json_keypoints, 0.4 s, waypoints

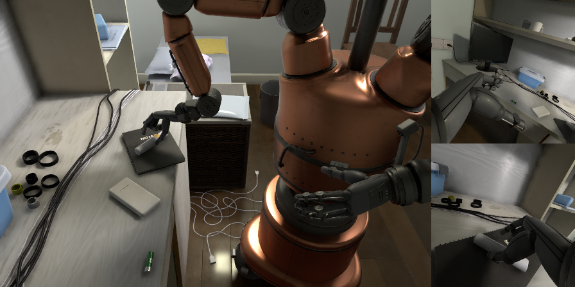R 330 -481 54, 57 -23 -79, -5 -97 24, 27, tips 13 13 105, 13 66 105, 5 37 62, -8 34 56. L 483 48 270, -10 -92 -37, -99 13 -3, 81, tips 13 10 103, 18 -89 104, 3 -89 105, -11 -90 102. Camera 909 109 680, -66 -40 -63, -53 85 1
{"right": {"points": [261.3, -453.1, 149.0, 330.9, -458.0, 48.6, 328.5, -503.1, 60.0], "thumb": [12.9, 12.6, 104.6], "index": [12.8, 66.5, 105.1], "middle": [5.4, 36.9, 62.1], "ring": [-8.4, 34.0, 55.6]}, "left": {"points": [496.0, 159.2, 314.3, 433.5, 54.8, 268.3, 533.2, 42.1, 271.7], "thumb": [12.6, 10.3, 103.3], "index": [17.8, -89.0, 104.3], "middle": [3.3, -89.5, 105.3], "ring": [-10.6, -90.1, 102.1]}}

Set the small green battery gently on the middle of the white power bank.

{"right": {"points": [310.0, -417.0, 190.4, 382.4, -409.6, 92.2, 384.5, -455.8, 101.5], "thumb": [13.0, 12.1, 104.5], "index": [12.8, 66.9, 105.2], "middle": [5.4, 36.9, 62.2], "ring": [-8.3, 34.0, 55.8]}, "left": {"points": [495.9, 159.5, 314.3, 433.5, 55.1, 268.3, 533.3, 42.4, 271.7]}}
